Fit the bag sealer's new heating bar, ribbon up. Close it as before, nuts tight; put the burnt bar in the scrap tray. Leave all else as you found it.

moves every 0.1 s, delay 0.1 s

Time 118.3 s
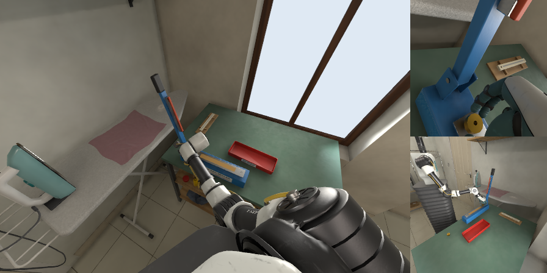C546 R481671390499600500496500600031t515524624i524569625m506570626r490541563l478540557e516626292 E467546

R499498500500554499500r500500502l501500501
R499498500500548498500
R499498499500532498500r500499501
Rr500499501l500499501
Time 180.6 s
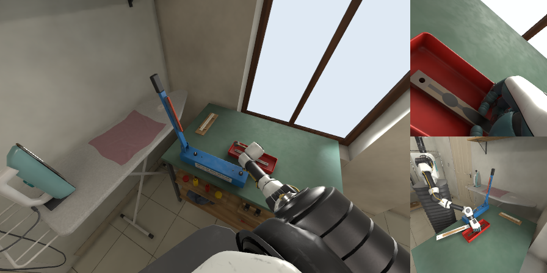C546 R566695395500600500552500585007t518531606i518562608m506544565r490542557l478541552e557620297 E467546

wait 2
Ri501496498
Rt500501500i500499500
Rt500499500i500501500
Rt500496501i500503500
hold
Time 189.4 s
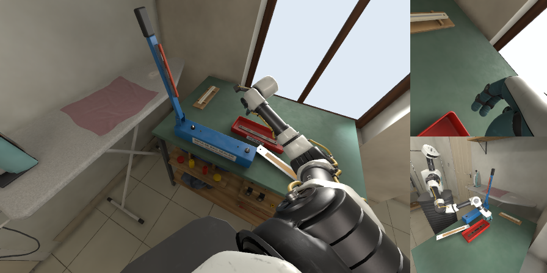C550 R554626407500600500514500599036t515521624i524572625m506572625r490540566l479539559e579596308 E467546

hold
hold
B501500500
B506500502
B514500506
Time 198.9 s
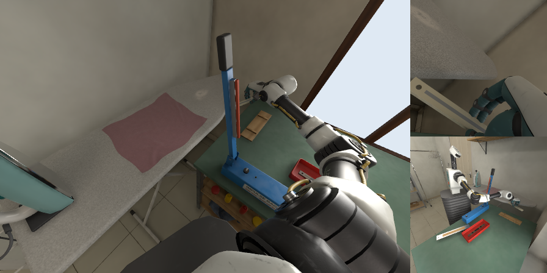C550 R555617420499596529458473587015t516531624i523561625m507561625r490543556l478542551e589583308 E467546

R458490483504519505500
R470500485502514503500
R483507492501509501500
R493509498
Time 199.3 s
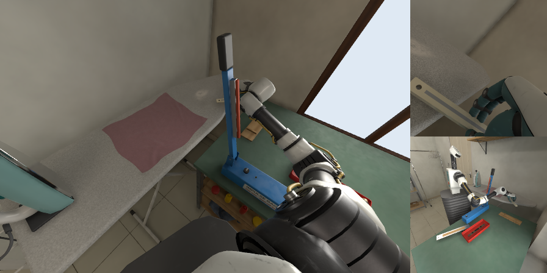C550 R539613415500594534483466593015t516531624i523561625m507561625r490543556l478542551e579598306 E467546

hold
R500501499
hold
hold
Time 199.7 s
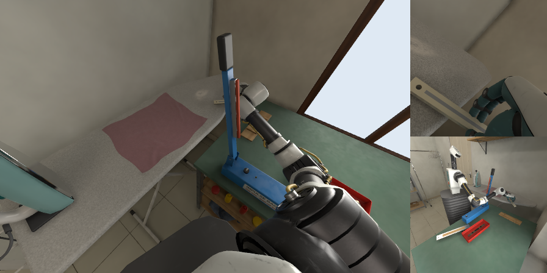C550 R538616414501594534486466593015t516531624i523561625m507561625r490543556l478542551e575602305 E467546

hold
Rm499492497
hold
R500498500
hold
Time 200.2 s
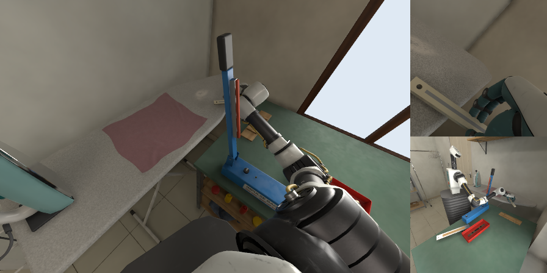C550 R538617414502594534486466593015t516531624i523561625m506561625r490543556l478542551e575602305 E467546

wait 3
R499498498
Re499498498
R499499498e497497497
R500498499e496495496
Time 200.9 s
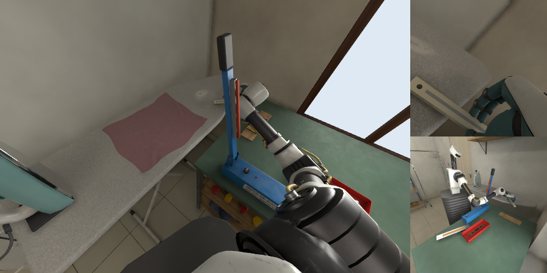C550 R538617415501594534486466593015t516530624i523561625m506560625r490543556l478542551e574603305 E467546

Re494494495
R500499499e493492495
Re492491494
Re491490493
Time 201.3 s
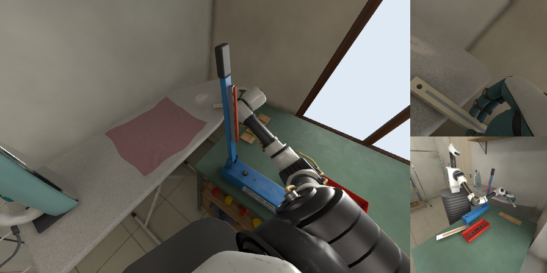C549 R537622416501594534486466593015t516530624i523561625m506560625r490543556l478542551e571605305 E467546

Re491488493
Re491486493
Re490486493
Re490485493
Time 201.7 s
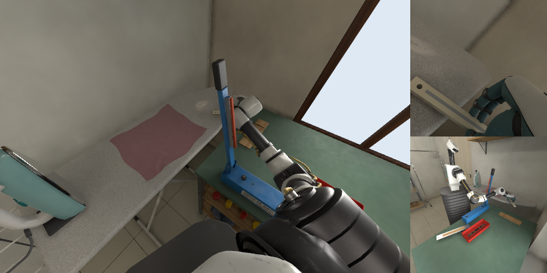C548 R535630419502594534486466593015t516530624i523561625m506560625r490543556l478542551e566609305 E467546

Re490484494
Re491483494
Re491483495
Re491483496
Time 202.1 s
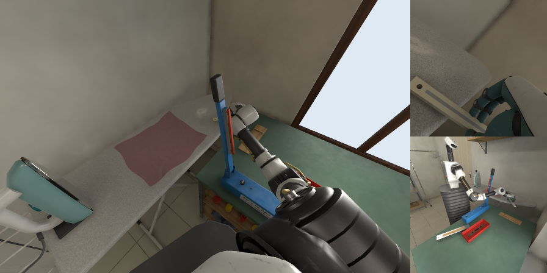C547 R534640421501594534486466593015t516530624i523561625m506560625r490543556l478542551e561613305 E467546

Re491483496
Re491482497
Re491481497
Re491481498
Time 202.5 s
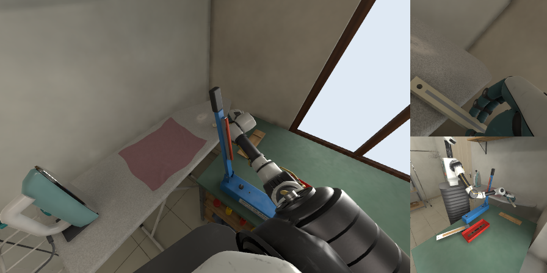C546 R533648422501594534486466593015t516530624i523561625m506560625r490543556l478542551e556615305 E467546

Re491481499
R499498499e493484499
Re495488500
Re497492500
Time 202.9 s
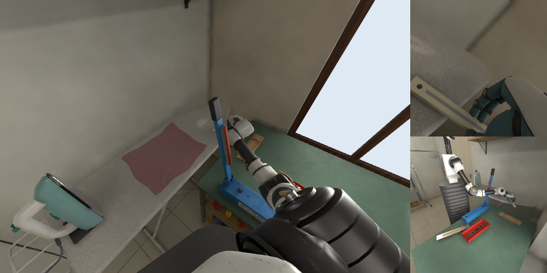C546 R533657422501594534486466593015t516530624i523561625m506560625r490543556l478542551e552617305 E467546

hold
R500497498
Rt500513496i500495498m499492496
hold
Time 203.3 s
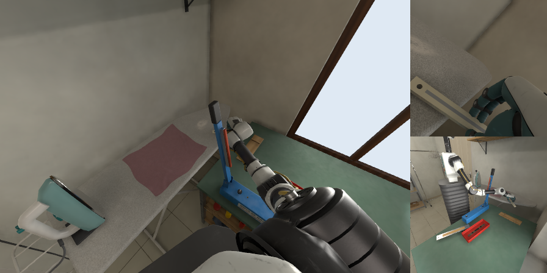C546 R532659423501594534486466593015t516530624i523561625m506560625r490543556l478542551e551617305 E467546

hold
hold
R499497499 B499500499
B492500496
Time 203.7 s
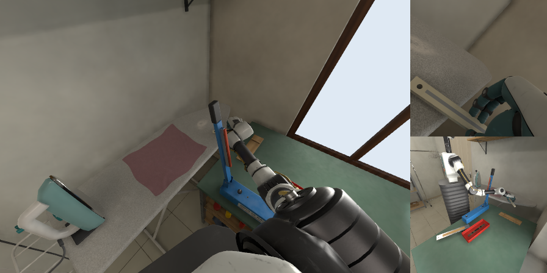C546 R533659422501594534486466593015t515530624i524561625m506560625r490543556l478542551e552617305 E467546

B479500492
B465501486
R503494494501500501500 B453501481
B443502477
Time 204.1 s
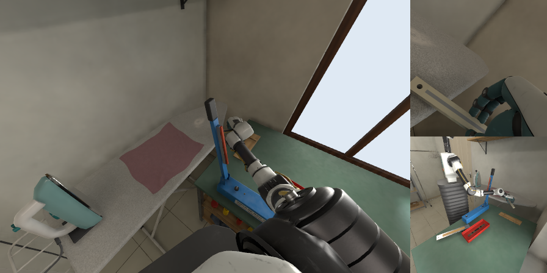C547 R534660421502594534486467593015t516530624i524561625m506560625r490543556l478542551e554617301 E467546

B436502474
B433502473
B435502473
B438502474
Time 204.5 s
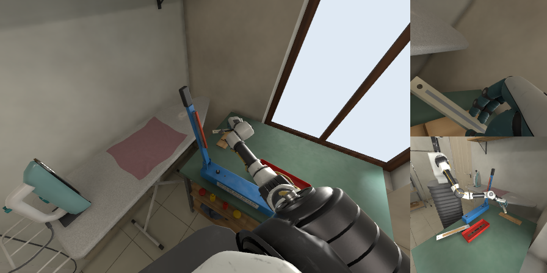C546 R533659422501594535486466593015t515530624i524561625m506560625r490543556l478542551e552617304 E467546

B444502476
B453501481
B465501486
B477501491
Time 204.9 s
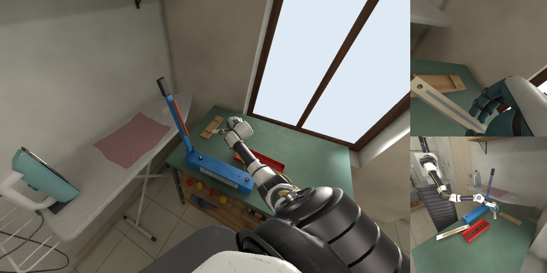C546 R532658423501594535486465593015t515530624i524561625m506560625r490543556l478542551e551617306 E467546

hold
hold
hold
hold
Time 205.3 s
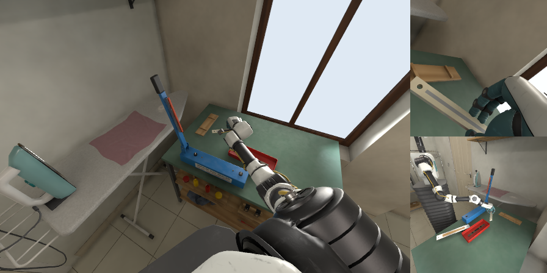C546 R532659424501594535486466593015t515530624i524561625m506560625r490543556l478542551e550617307 E467546

hold
hold
hold
hold
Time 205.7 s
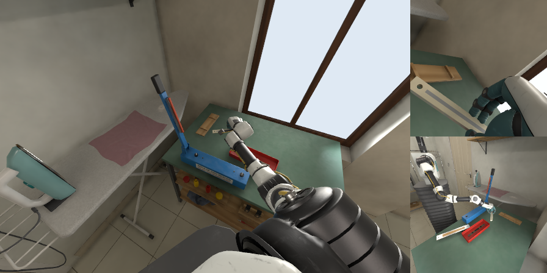C546 R533659422501594535486466593015t515530624i524561625m506560625r490543556l478542551e552617304 E467546

hold
R498491495500502500500
R497484488499505501500
R492479474499511502500
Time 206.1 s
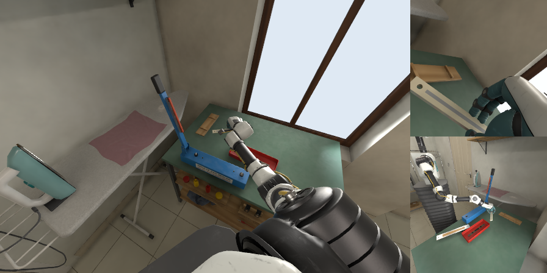C546 R532658422501594534487466593015t515530624i524561625m506560625r490543556l478542551e552617304 E467546

R486481461498516503500
R479489449497519505500
R476497445496521506500
R475506443494521506500
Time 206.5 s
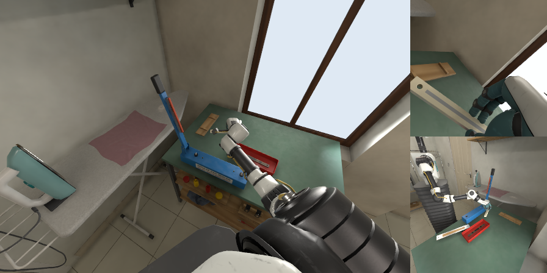C546 R528652410503595532505468595015t515530624i524561625m506560625r490543556l478542551e554621296 E467546

R475512444491520506500
R475519446487517505500
R476524450485515504500
R478531456485512502500
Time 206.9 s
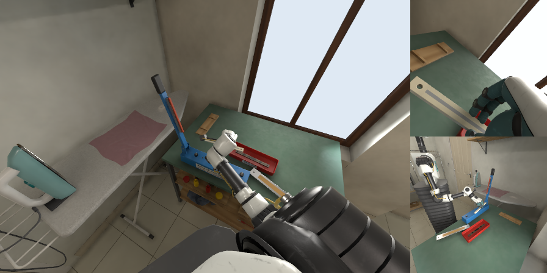C546 R519656388503598521532479592015t515530624i524561625m506560625r490543556l478542551e544629283 E467546

R482535464486509501500
R488533477490505501500
R494525489494503500500t499513496i499495499m500493497
R498514496
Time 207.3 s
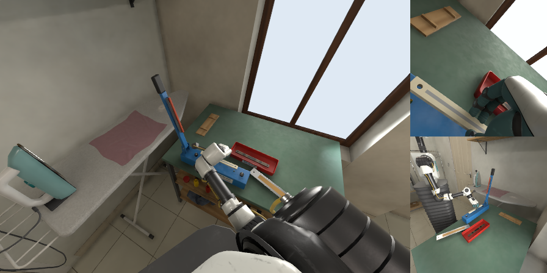C546 R513669374502600504544496590015t515530624i524561625m506560625r490543556l478542551e533632276 E467546

hold
hold
hold
R500498500500500501500
R500499501498501502500
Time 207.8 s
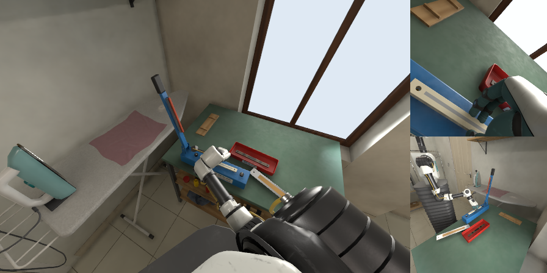C546 R512673373502600502545498589015t515530624i524561625m506560625r490543556l478542551e532632276 E467546

R500500502497501502500
R499502501498501502500
R499503500
R500503499
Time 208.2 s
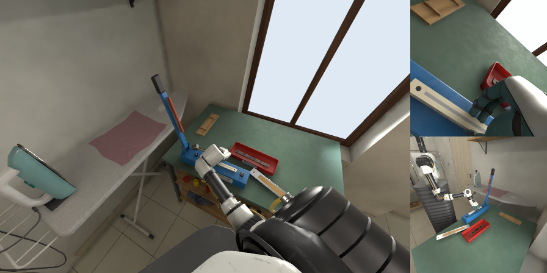C546 R512673373500600499546501589015t515530624i524561625m506560625r490543556l478542551e533631278 E467546

R500502499
hold
R499500500
hold
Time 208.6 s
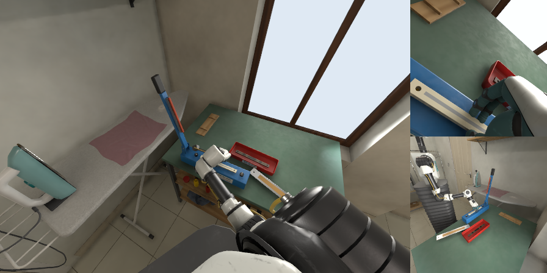C546 R512675373499600499546501589015t515530624i524561625m506560625r490543556l478542551e533631277 E467546

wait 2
Rt500507498i499497499m500496498
Rt500501500i500499500m500499500
Rt500498500i500502500m500502500
Rt500496500i500505500m500504500
Rt500490500i500512500m500512500r500499502l500499501
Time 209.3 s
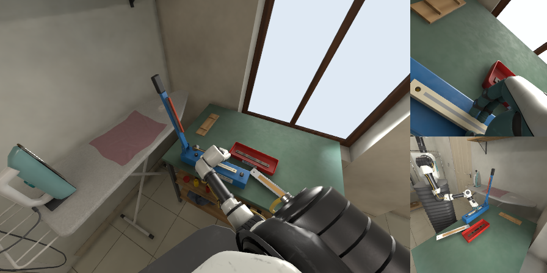C546 R512675373499600499546501589018t515528625i524561625m506561625r490543556l478542551e533631278 E467546

Rt500481500i500520500m500521500r500498506l501497503
Rt500486500m500517500r500498506l500499504
Rr500498504l500499503
Rr500500505l500499506
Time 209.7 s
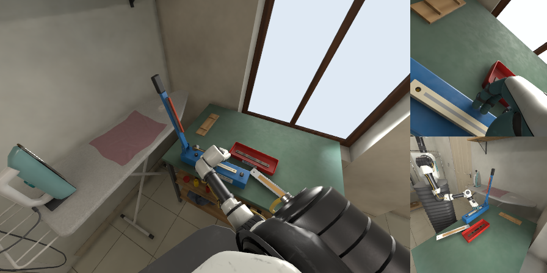C546 R512675373499600499546501589051t515513625i524579625m506579625r490541560l479540553e533631278 E467546

Rr500500504
hold
hold
Rr500500501
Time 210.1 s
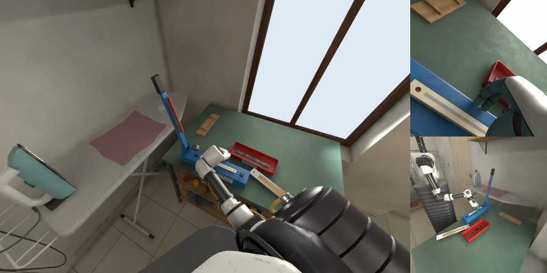C546 R512675373499600499546501589056t515511624i524582625m506582625r490540566l478539559e533631278 E467546

hold
R500494499
R500486499
R504476497503501500500
R512468493507502501500
R527467486513504501500
